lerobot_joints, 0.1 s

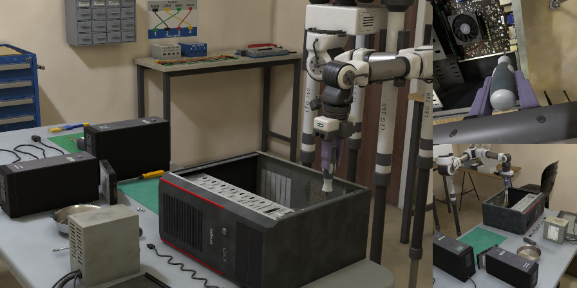R joints -97 98 89 109 81 87 78, 595 311 238, 2 -2 -100, -100 0 -2, 31. Torso joints 675. Base. Camera 1837 1256 731, -64 -71 -28, -75 67 1
{"j1.pos": -97.0, "j2.pos": 98.0, "j3.pos": 88.9, "j4.pos": 109.1, "j5.pos": 80.9, "j6.pos": 87.3, "j7.pos": 78.0, "grip.pos": 28, "t1.pos": 675.5, "forward.pos": 0.0, "left.pos": 0.0, "turn_left.pos": 0.0}

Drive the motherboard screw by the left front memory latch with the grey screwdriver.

{"j1.pos": -97.7, "j2.pos": 99.9, "j3.pos": 90.0, "j4.pos": 110.1, "j5.pos": 80.1, "j6.pos": 85.0, "j7.pos": 46.5, "grip.pos": 20, "t1.pos": 675.5, "forward.pos": 0.0, "left.pos": -0.1, "turn_left.pos": 0.0}
